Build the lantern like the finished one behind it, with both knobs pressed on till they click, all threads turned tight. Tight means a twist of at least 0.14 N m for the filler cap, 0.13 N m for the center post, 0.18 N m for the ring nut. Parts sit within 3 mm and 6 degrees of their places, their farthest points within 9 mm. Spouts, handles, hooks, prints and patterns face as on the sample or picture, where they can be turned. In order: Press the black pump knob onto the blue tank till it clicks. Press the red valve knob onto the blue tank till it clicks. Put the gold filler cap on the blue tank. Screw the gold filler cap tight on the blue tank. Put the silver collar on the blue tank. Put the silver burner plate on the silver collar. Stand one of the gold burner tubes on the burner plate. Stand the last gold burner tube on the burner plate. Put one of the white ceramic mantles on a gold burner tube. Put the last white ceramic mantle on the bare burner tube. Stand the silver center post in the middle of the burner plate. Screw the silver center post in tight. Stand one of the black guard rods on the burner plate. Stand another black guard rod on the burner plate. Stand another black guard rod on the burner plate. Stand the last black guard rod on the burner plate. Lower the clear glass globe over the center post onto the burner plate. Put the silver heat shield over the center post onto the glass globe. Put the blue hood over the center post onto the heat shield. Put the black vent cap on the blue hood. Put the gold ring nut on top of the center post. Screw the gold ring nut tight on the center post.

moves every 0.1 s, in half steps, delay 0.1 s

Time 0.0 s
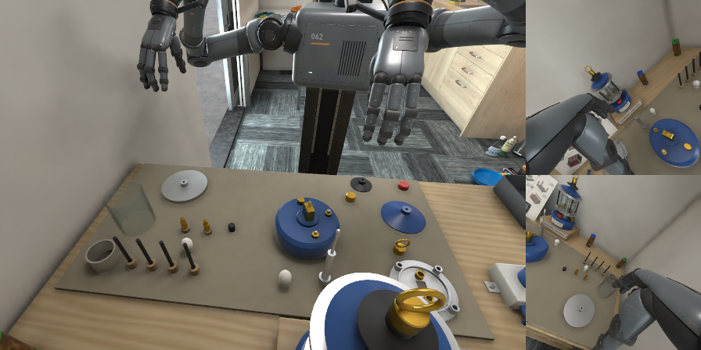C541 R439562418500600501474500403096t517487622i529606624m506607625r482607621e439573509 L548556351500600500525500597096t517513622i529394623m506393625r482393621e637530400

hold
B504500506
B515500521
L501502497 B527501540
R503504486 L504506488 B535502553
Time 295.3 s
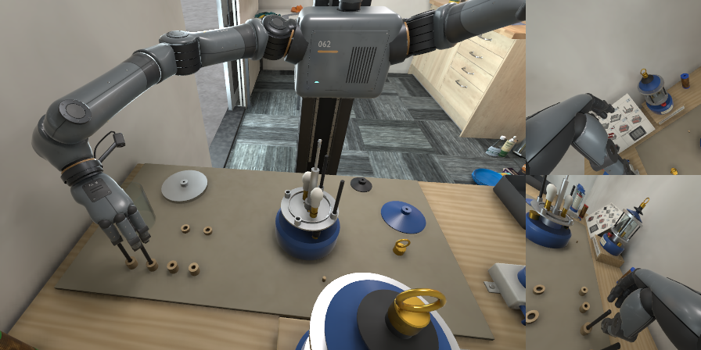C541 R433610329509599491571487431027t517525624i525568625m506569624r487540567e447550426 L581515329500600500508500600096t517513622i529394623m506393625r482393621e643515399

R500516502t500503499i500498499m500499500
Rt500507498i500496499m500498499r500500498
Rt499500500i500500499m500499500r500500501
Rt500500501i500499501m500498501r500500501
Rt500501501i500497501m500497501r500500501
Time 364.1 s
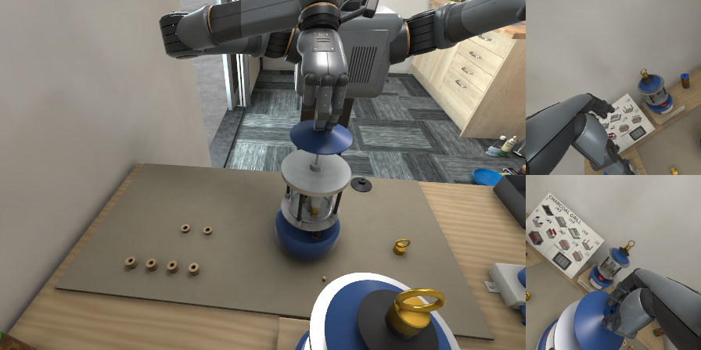C541 R525558350501600495495495400014t517529624i525559625m506558625r486543556e451539421 L581515329500600500508500600096t517513622i529394623m506393625r482393621e643514400

R498520500
R500512500
hold
hold
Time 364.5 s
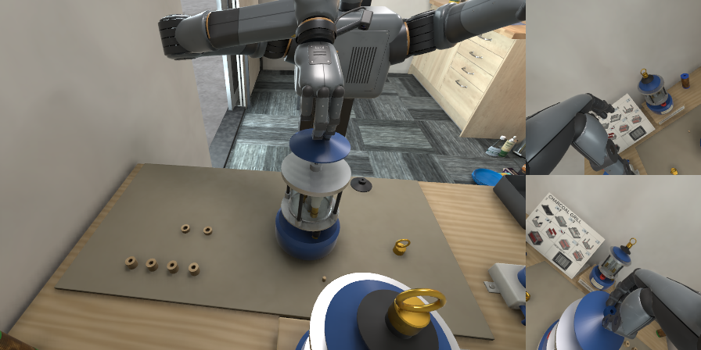C541 R525561349502600494495494400014t517529624i525559625m506558625r486543556e450541423 L581515330500600500508500600096t517513622i529394623m506393625r482393621e643514400

R500500500
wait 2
R500518500
R500536500
R500546502
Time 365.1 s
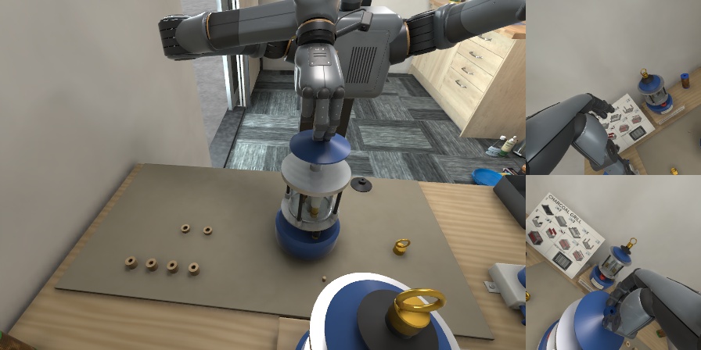C541 R525563349502600493495494400014t517529624i525559625m506558625r486543556e450541423 L581515330500600500508500600096t517513622i529394623m506393625r482393621e643514400

R498548500
R500538500
R500526502t502519494i499487495m500494498
R500514502t501507499i500496499m500498500
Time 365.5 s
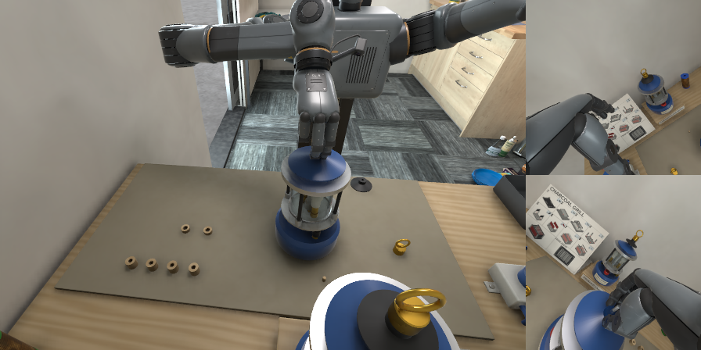C541 R525572349502600493495494400014t517529624i525559625m506558625r486543556e449546424 L581515329500600500508500600096t517513622i529394623m506393625r482393621e643514399

R500504500t500499500i500501500m500501500
Rt500499500i500501500m500501500
Rt500498500i500502500m500502500
Rt500498500i500502500m500502500
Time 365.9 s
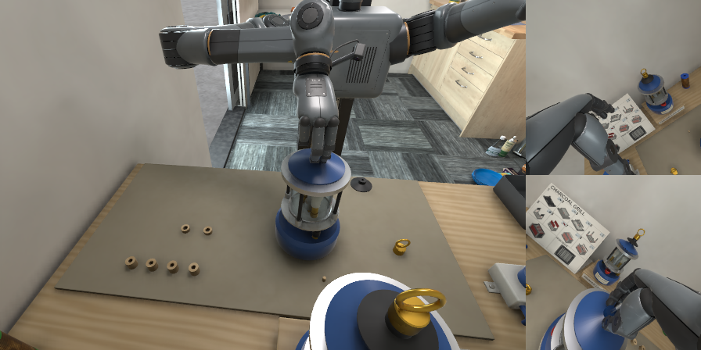C541 R525574350502600493495493400017t517527624i525561626m506560625r486543556e448546424 L581515330500600500508500600096t517513622i529394623m506393625r482393621e643514400

Rt501495499i501507499m500507499r500499502
Rt501491499i501512499m500514499r500499505
Rt500494499i501510499r500499506
Rt500498500m500506500r500499505
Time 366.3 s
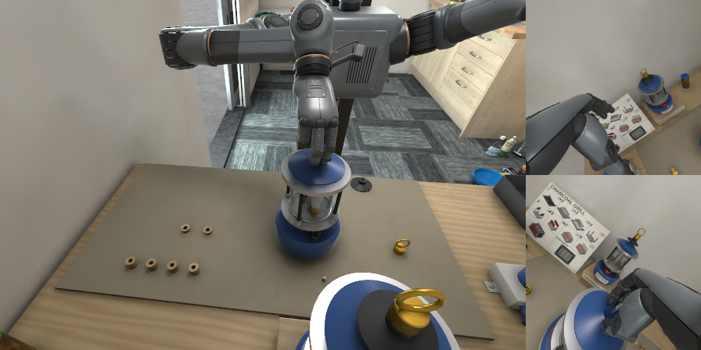C541 R525574349502600494495494400029t517522624i525567625m506567624r487542558e448546424 L581515330500600500508500600096t517513622i529394623m506393625r482393621e643514399

Rt500502500i500501500r500499505
Rr500499504
Rr500499503
Rr500499502
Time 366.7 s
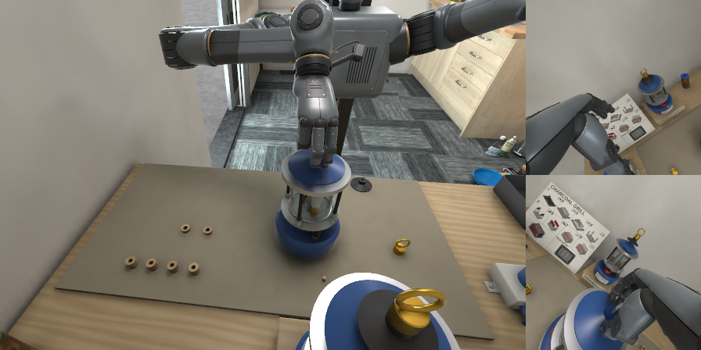C541 R525574349502600494495494400036t517520623i526573624m506573624r487541565e448546424 L581515330500600500508500600096t517513622i529394623m506393625r482393621e643514400

hold
hold
R500476500
R500450502
R503426503e509466494
